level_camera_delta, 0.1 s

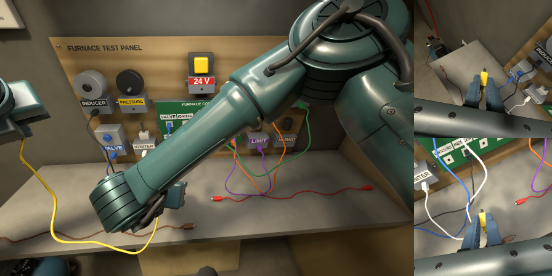R -90 347 275, 10 72 68, 99 2 -16, 12. L -352 172 259, -51 70 49, 69 0 72, 12. Base. Head 0 35. Camera 477, 0 58 81, 100 0 0

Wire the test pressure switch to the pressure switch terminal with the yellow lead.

R471497509501482501488 L514477509500514500488 B500500500
